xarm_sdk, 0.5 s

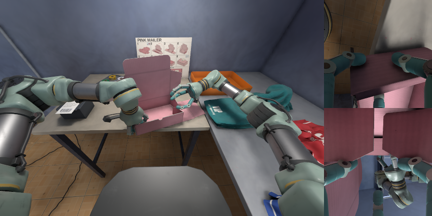R 555 -78 947, -31 90 -32, -88 -14 46, 69, tips 0 -43 147, 35 22 146, -37 22 147. L 443 120 887, 29 9 -95, 62 74 25, 46, tips 0 32 146, 26 -15 145, -28 -14 145. Base. Camera 109 -2 1292, 74 -2 -67, -2 -100 0
right.set_servo_cartesian([554.8, -77.9, 947.2, 124.5, 55.7, -131.4])
right.set_gripper_position(414)
right.move_thumb(0.0, -43.4, 146.6)
right.move_index(35.4, 21.8, 146.4)
right.move_middle(-37.0, 21.6, 146.6)
left.set_servo_cartesian([443.0, 119.6, 887.3, 165.2, 9.2, 137.8])
left.set_gripper_position(273)
left.move_thumb(0.0, 32.0, 145.5)
left.move_index(25.8, -14.7, 144.7)
left.move_middle(-27.7, -13.6, 144.9)
base.move(0.0, 0.0, 0.0)

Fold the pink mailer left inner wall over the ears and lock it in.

right.set_servo_cartesian([554.5, -78.6, 940.2, 125.4, 55.9, -130.7])
right.set_gripper_position(494)
right.move_thumb(0.0, -44.1, 146.2)
right.move_index(58.4, 19.8, 146.4)
right.move_middle(-36.9, 21.4, 146.2)
left.set_servo_cartesian([439.7, 121.1, 882.1, 164.3, 8.9, 137.7])
left.set_gripper_position(162)
left.move_thumb(0.0, 23.8, 144.4)
left.move_index(17.5, -10.2, 143.7)
left.move_middle(-16.2, -9.6, 143.3)
base.move(-0.1, 0.1, 0.0)
